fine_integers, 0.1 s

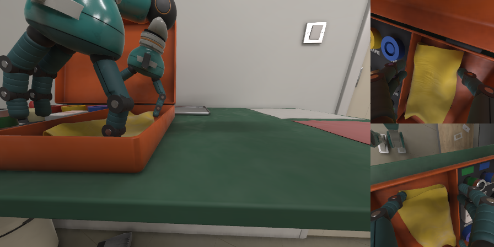R 309 192 944, -5 33 -94, -3 94 34, 100, tips 0 -59 146, 12 58 146, -12 57 147. L 503 224 945, -6 35 -94, 40 -85 -34, 100, tips 0 59 145, 12 -58 147, -12 -58 147. Base. Head 12 14. Camera 190 19 981, 95 19 -25, 20 -98 0
30945,19185,94389,510,-30527,-5275,9990,0,-5930,14569,1151,5808,14648,-1151,5732,14703,50256,22391,94462,-27199,-5887,-211,9950,0,5870,14549,1151,-5796,14669,-1152,-5785,14675,0,0,0,2021,2483

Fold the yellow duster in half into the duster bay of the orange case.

30925,19282,94288,512,-30525,-5273,10037,0,-5954,14564,1151,5805,14679,-1152,5768,14698,50235,22489,94262,-27197,-5885,-208,10005,0,5891,14545,1151,-5834,14663,-1151,-5822,14669,-4,11,3,2017,2484
